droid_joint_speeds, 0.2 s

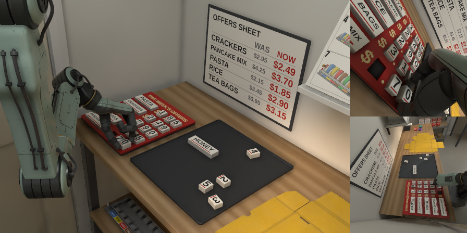R joints -73 -1 106 -44 -97 39, 333 318 35, 13 -39 -91, 96 29 2, 16, tips 18 31 148, 20 82 150, 8 52 86, -13 48 76. Torso joints 738. Camera 100 -685 775, 32 78 -53, 93 -36 2

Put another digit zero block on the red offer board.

[0.00, 0.00, 0.00, 0.00, 0.00, 0.00, 0.89, -0.005, -0.004, 0.000, 0.000, 0.000, 0.000, 0.000, 0.000, 0.000, 0.000, 0.000, 0.000, 0.000]
